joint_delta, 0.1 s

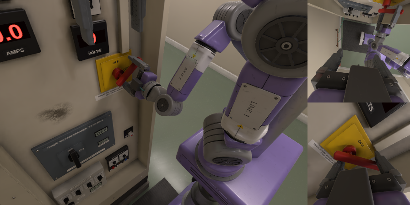R joints -53 59 9 110 -123 90 80, 443 195 1204, 100 1 0, 0 -39 92, 94. L joints 41 -12 29 73 -15 112 -19, 260 343 1461, 0 0 -100, 0 -100 0, 94. Torso joints 346. Camera -36 510 1603, 51 -50 -70, -64 -76 8

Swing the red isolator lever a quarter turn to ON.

R522506520506491517632500 L500500502500500500502500
